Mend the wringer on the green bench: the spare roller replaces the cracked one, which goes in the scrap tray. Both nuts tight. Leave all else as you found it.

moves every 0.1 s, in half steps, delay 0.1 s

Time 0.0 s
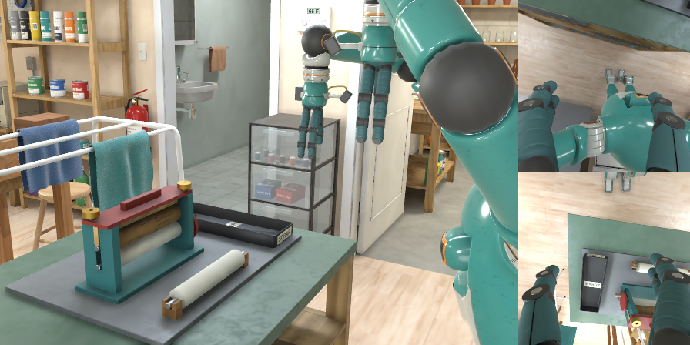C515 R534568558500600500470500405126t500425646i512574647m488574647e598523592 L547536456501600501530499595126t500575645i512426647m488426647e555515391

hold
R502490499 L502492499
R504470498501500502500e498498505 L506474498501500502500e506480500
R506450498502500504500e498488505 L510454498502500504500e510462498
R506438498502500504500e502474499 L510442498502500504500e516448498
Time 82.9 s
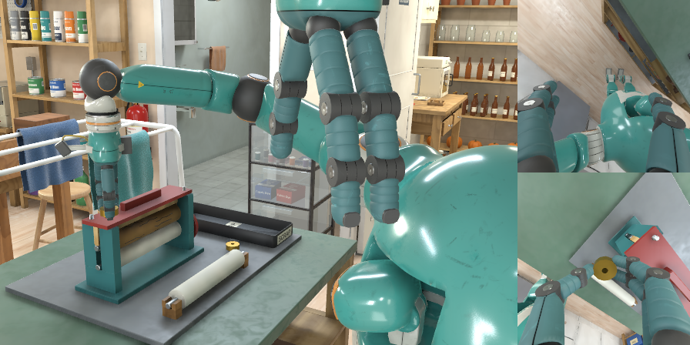C515 R434584484500600500479500598023t500480644i512520646m488520646e499536520 L510522338500600501473499596126t500575645i512426647m488426647e557500291

R524554468499612498500e502506503
R515568478499616498500e503510505
R510582485500616500500e500514504
R508590491500616500500e494520501
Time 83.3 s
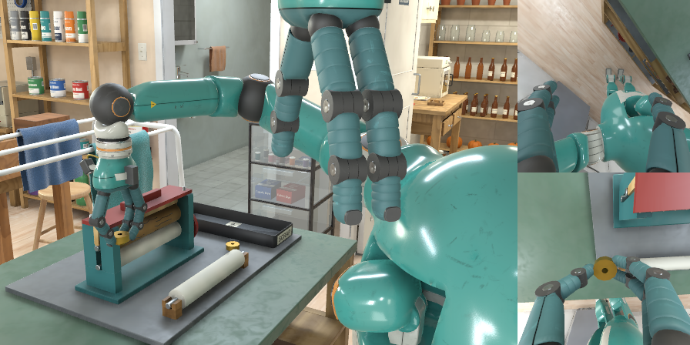C515 R440595477500600500558500582023t500479644i512520646m488520646e500537521 L511521338500600501473499596126t500575645i512426647m488426647e557500291

R505588493498616501500e494522501
R505590493498616501500e489524497
R503588494500610500500e488522495
R503580496500602500500
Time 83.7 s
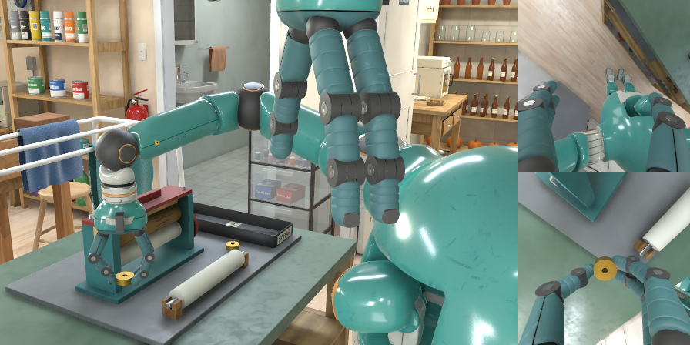C515 R441614475500600500599500510023t500480644i512520646m488520646e498542521 L511522338500600501473499596126t500575645i512426647m488426647e557500291

R502564499500578500500
R501544502500550500500
R500528500500522500500
R500518500
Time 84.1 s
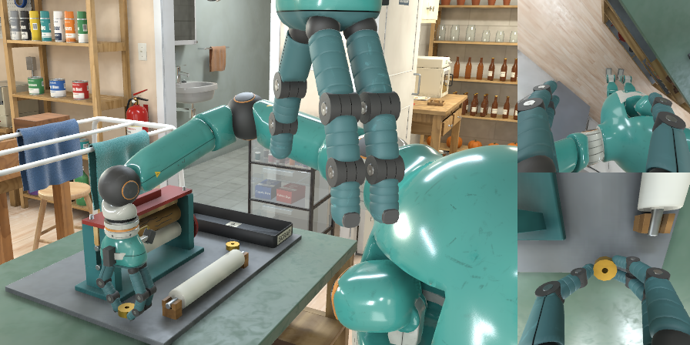C515 R442629474500600500589500454023t500480644i512520646m488520646e496546520 L510522338500600501473499596126t500575645i512426647m488426647e557500291

R500510500
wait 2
Rt500528486i500476490m500477491
Rt500513495i500489496m500489496
Rt500499500i500500501m500500501
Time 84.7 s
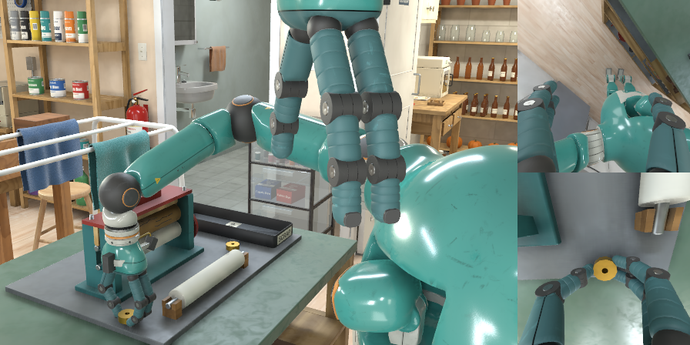C515 R442631474500600500588500452023t500480644i512520646m488520646e495547519 L511522338500600501473499596126t500575645i512426647m488426647e557500291

Rt500498500i500502500m500502500
Rt500498500i500503500m500503500
Rt500497500i500504500m500504500
R500500500t500493500i500508500m500508500
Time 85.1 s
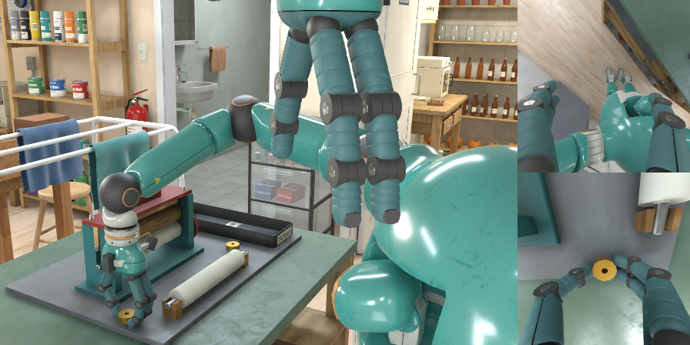C515 R442631474500600500588500452029t500477645i512522646m488522646e495547519 L511522338500600501473499596126t500575645i512426647m488426647e557500291

Rt500492501
Rt500495501m500505500
hold
hold
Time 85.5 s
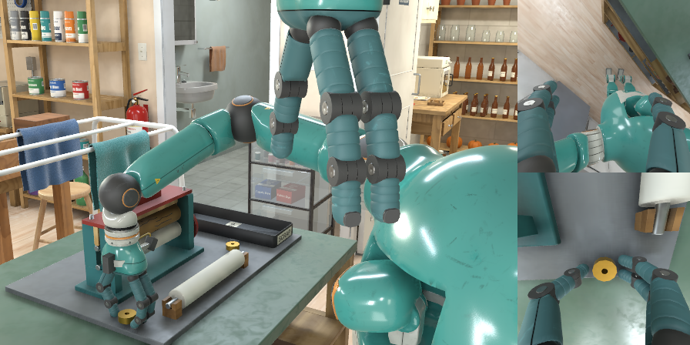C515 R442631474500600500588500452043t500469645i512529647m488529646e495547519 L511522338500600501473499596126t500575645i512426647m488426647e557500291

hold
R500498500
R500490500
R500478500
R500454500
R500428500
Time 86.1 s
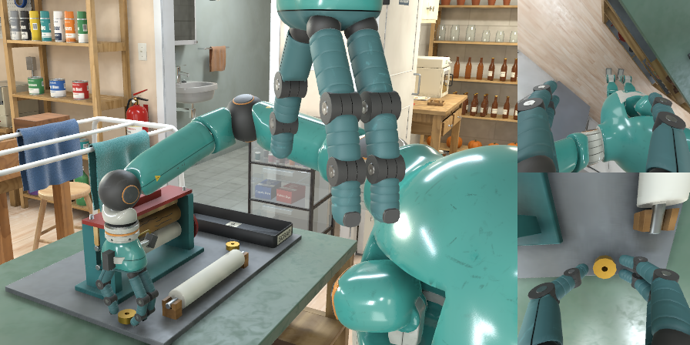C515 R442629474500600500588500452044t500469646i512530647m488530646e496546520 L511522338500600501473499596126t500575645i512426647m488426647e557500291

R500408504
R499398510
R500394516
R498392522
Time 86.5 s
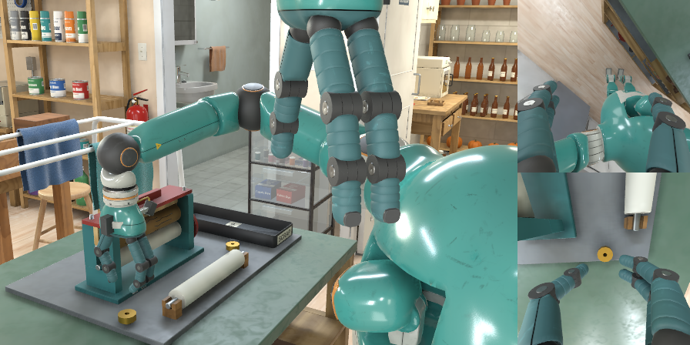C515 R441611475500600500588500452044t500469646i512530647m488530646e499540521 L511522338500600501473499596126t500575645i512426647m488426647e557500291

R500394528
R498400533
R496416555
R496440578
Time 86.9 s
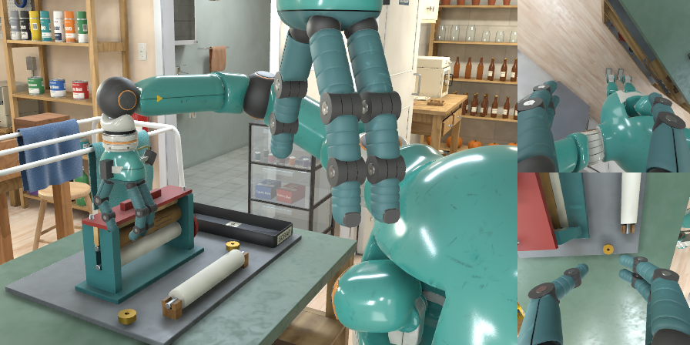C515 R441588481500600500588500452044t500469646i512530647m488530646e503535523 L511522338500600501473499596126t500575645i512426647m488426647e557500291

R495464597
R495486606
R494498611
R496502610
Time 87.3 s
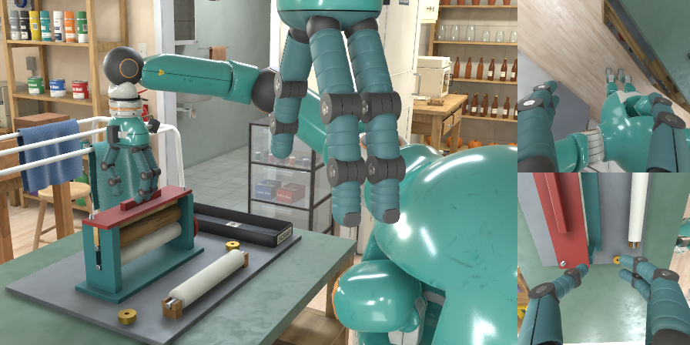C515 R440579500500600500588500452044t500469646i512530647m488530646e509533526 L511522338500600501473499596126t500575645i512426647m488426647e557500291

R494500604
R494500595
R496500571
R499502544
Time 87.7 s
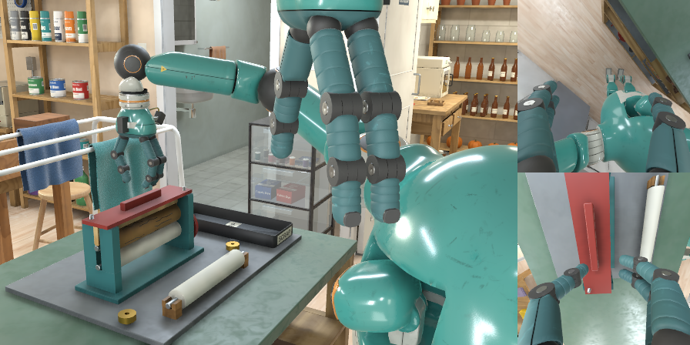C515 R439579523500600500588500452044t500469646i512530647m488530646e512534528 L511522338500600501473499596126t500575645i512426647m488426647e557500291

R498500522
R499500510
R499500503
hold
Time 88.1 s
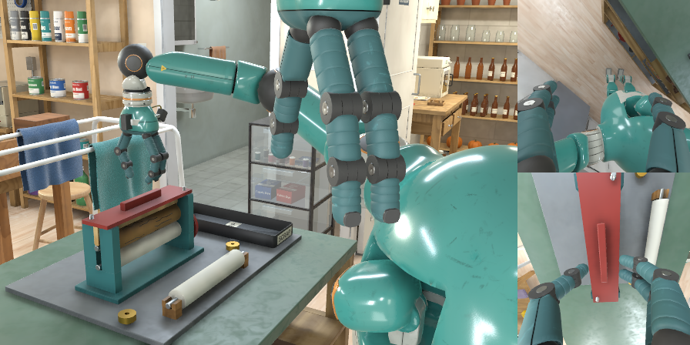C515 R439579529500600500588500452044t500469646i512530647m488530646e512534528 L511522338500600501473499596126t500575645i512426647m488426647e557500291

hold
R500512500t500505500i500495500m500495500
R499526503
R501542502t500505500i500495500
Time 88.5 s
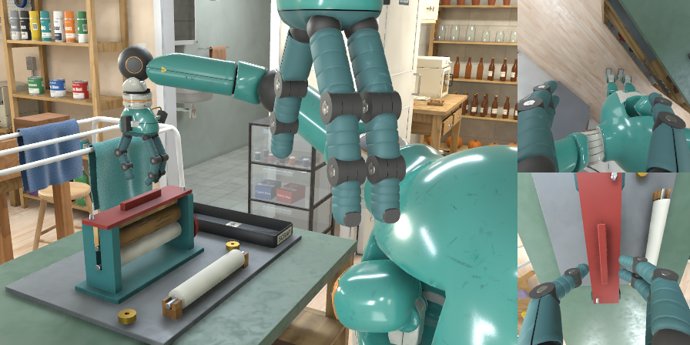C515 R439581529500600500588500452040t500471646i512528647m488528646e513534528 L511522338500600501473499596126t500575645i512426647m488426647e557500291

R501550502t500505500i500495500m500496500
R500544500t500504499i500498500m500498500
R500528500t500511497i500492498m500492498
R500514500t500503500i500498500m500498500
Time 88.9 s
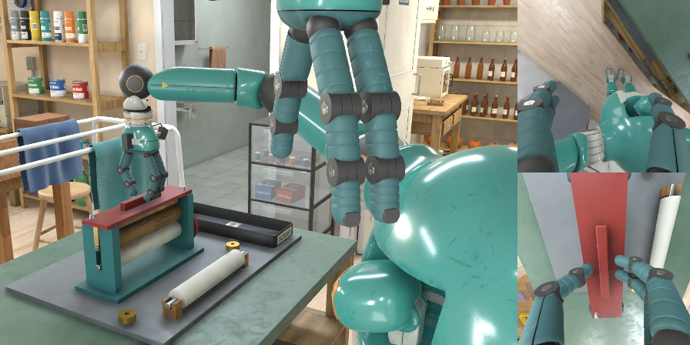C515 R439590530500600500588500452030t500477645i512523646m488524646e513535529 L511522338500600501473499596126t500575645i512426647m488426647e557500291

Rt500508498i500493499m500494499
R500502500t500495502i500502501m500502501
hold
hold
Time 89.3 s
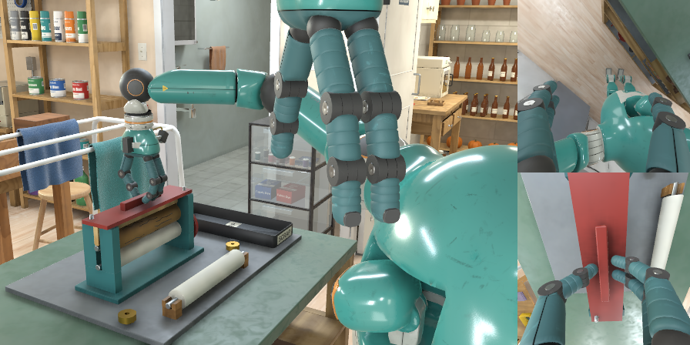C515 R439591530500600500588500452021t500481645i512519646m488520646e514536529 L511522338500600501473499596126t500575645i512426647m488426647e557500291

hold
Rt500505500i500495500m500496500
Ri500495500
Rt500506500
Rt500506500i500495500m500496500
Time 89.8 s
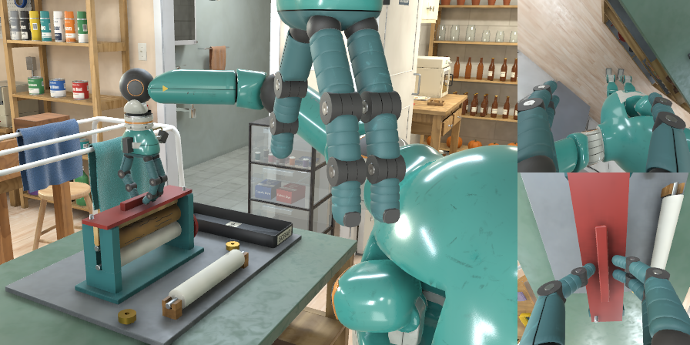C515 R439591530500600500588500452021t500481646i512519647m488519646e514536529 L511522338500600501473499596126t500575645i512426647m488426647e557500291

Rt500505500i500495500m500496500
Rt500506500i500495500m500496500
Rt500500499i500495500m500496500
Rt500500499i500500499m500496500
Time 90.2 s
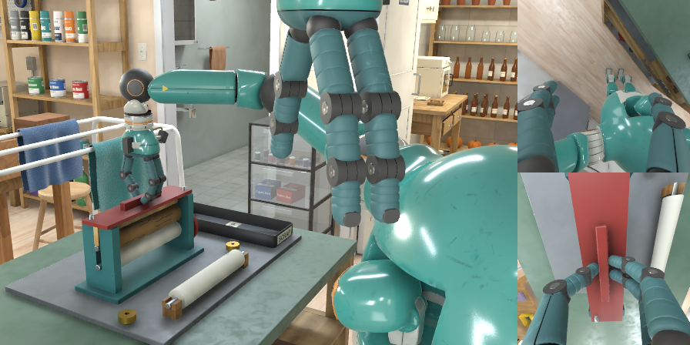C515 R439591530500600500588500452012t500486646i512514647m488515646e514536529 L511522338500600501473499596126t500575645i512426647m488426647e557500291

Ri500500499m500498500
Rt500515494i500490496m500492497
Rt500527487i500480492m500483492
Rt500535479i500473487m500476487
R500492500t500533480
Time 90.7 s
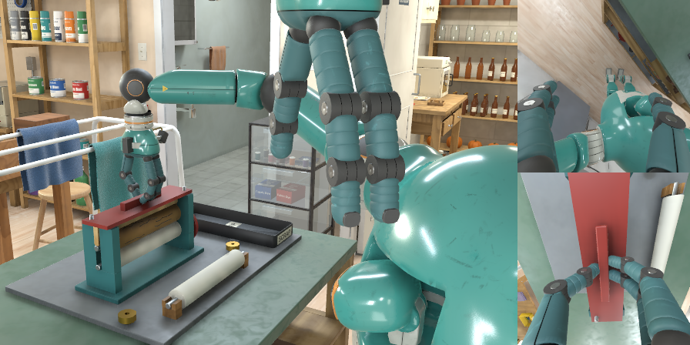C515 R439591530500600500588500452008t500488645i512513646m488513646e514536529 L510522338500600501473499596126t500575645i512426647m488426647e557500291

R500480500t500532480
R507462496m500476487
R519448489i500473486
R544450475
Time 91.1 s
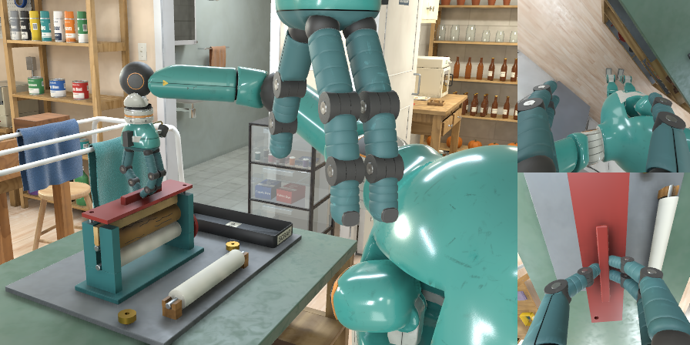C515 R440586529500600500588500452007t500488645i512513646m488513646e514535529 L510522338500600501473499596126t500575645i512426647m488426647e557500291

R573472459500502500500
R588502453
R586532454
R566562463
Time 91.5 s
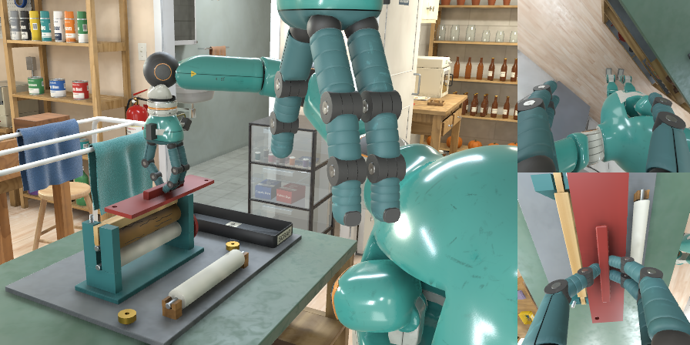C515 R455583521500600501587501451007t500488645i512513646m488513646e527531533 L511521338500600501473499596126t500575645i512426647m488426647e557500291

R537588479
R516604491
R503608498
R500606500
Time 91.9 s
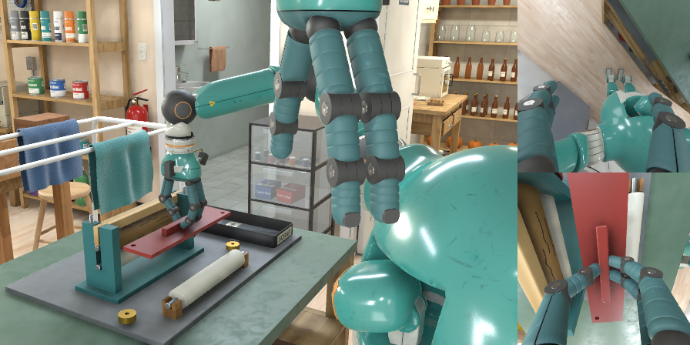C515 R462603517500600500587500451007t500488645i512513646m488513646e534529534 L510522338500600501473499596126t500575645i512426647m488426647e557500291

R500600500
R500584500
R502562499t500531481m500475487
R500540500
